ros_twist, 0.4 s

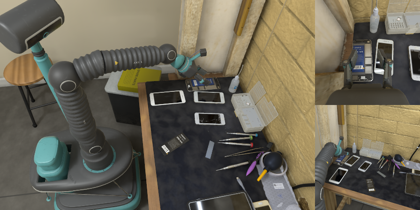R 605 121 70, 77 0 -64, -1 -100 0, 56. Camera 301 -589 790, 8 62 -78, 99 -12 0

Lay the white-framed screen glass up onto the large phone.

twist: {linear: {x: -0.152, y: -0.046, z: -0.004}, angular: {x: 0.00, y: 0.00, z: 0.00}}
gripper: {position: 0.089}
